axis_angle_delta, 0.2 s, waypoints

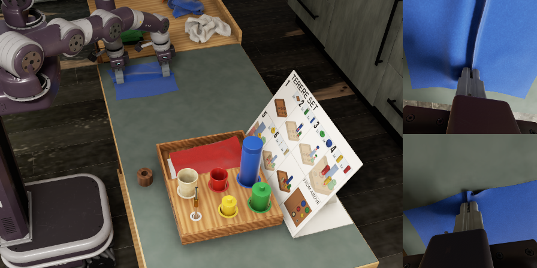R 531 161 14, 10 1 -100, -1 -100 -1, 2. L 350 158 14, 5 0 -100, -1 -100 0, 2. Base. Camera 232 -1383 1158, 20 70 -68, 96 -26 2

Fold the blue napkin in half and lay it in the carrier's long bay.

right position: -0.1 -0.1 -0.3; rotation: -0.39 0.91 -0.13 0.4; gripper: 0.0
left position: 0.0 0.1 -0.3; rotation: -0.10 0.91 -0.40 0.1; gripper: 0.0
base: 0.0 0.0 0.0
